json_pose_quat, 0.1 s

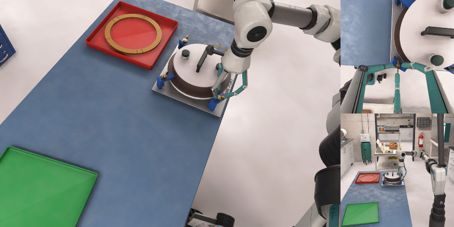R 357 -399 104, 0 0 -100, -45 -89 0, 29, tips 0 -21 200, 19 11 200, -17 10 199. Base. Camera 391 167 794, 11 -51 -85, -92 -38 10
{"arm": {"position": [0.357, -0.399, 0.104], "rotation": [0.001, -0.973, 0.231, 0.001], "gripper": 0.029, "thumb": [0.000, -0.021, 0.200], "index": [0.019, 0.011, 0.200], "middle": [-0.017, 0.010, 0.199]}, "base": [0.000, 0.000, 0.000]}

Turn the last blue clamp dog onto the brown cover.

{"arm": {"position": [0.355, -0.390, 0.108], "rotation": [0.001, -0.930, 0.367, 0.001], "gripper": 0.037, "thumb": [0.000, -0.025, 0.200], "index": [0.021, 0.012, 0.199], "middle": [-0.022, 0.013, 0.199]}}
